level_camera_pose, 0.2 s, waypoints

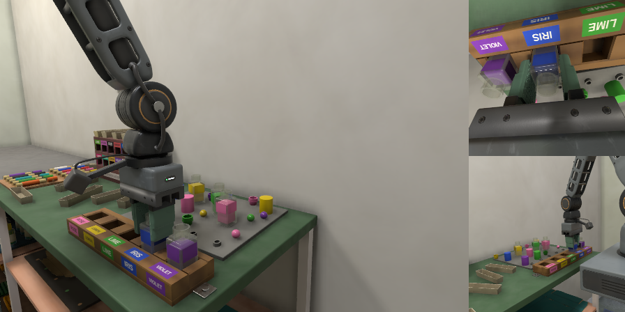R -131 185 401, 0 100 0, -78 0 62, 33. Base. Camera 250, 0 18 98, 100 1 0
R467546350500600500422500562033 B500500500

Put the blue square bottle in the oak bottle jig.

R467547350500600500422500562048
